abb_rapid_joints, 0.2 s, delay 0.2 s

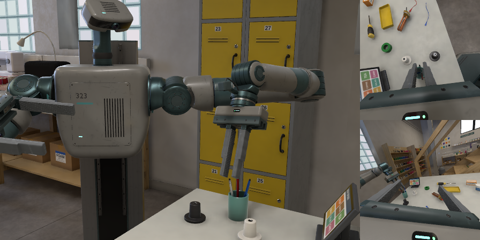R joints 46 24 -16 118 -87 66 4, 575 -18 265, 18 98 -7, 91 -19 -36, 128. L joints -11 94 27 141 -87 72 14, 440 358 120, 42 -23 -88, -63 -77 -10, 21. Torso joints 546. Camera 1311 191 427, -98 5 -20, 5 100 1
T_ROB_R: MoveAbsJ [46.5,23.7,-16.2,117.7,-87.0,65.9,3.7], vmax, fine, tool0;
T_ROB_R: g_MoveTo 128.0;
T_ROB_L: MoveAbsJ [-10.8,93.7,27.3,141.3,-87.0,71.5,13.7], vmax, fine, tool0;
T_ROB_L: g_MoveTo 21.1;
Set_torso [546.1];

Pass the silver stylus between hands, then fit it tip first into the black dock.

T_ROB_L: MoveAbsJ [-14.1,93.9,24.3,142.0,-92.6,67.7,15.0], vmax, fine, tool0;
